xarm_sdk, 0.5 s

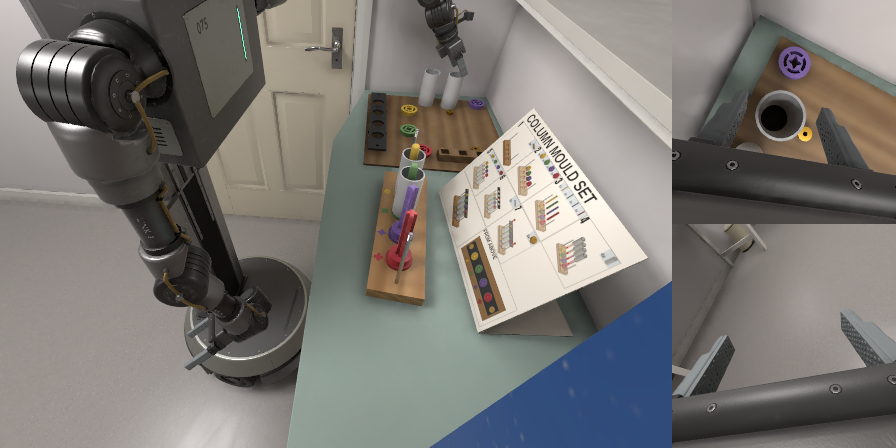R 16 -327 587, -71 -60 -37, -47 79 -39, 110. L 670 647 1014, 54 20 -82, 34 -94 0, 71. Base. Camera 447 -599 1487, -11 66 -74, 98 18 2
right.set_servo_cartesian([15.9, -326.6, 587.2, -133.4, -57.9, 168.9])
right.set_gripper_position(850)
left.set_servo_cartesian([670.1, 647.0, 1013.6, -179.8, -35.0, 19.5])
left.set_gripper_position(550)
base.move(0.0, 0.0, 0.0)

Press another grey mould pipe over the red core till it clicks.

right.set_servo_cartesian([15.9, -326.7, 587.1, -133.5, -57.9, 168.9])
left.set_servo_cartesian([671.9, 647.3, 992.8, -179.8, -35.0, 19.5])
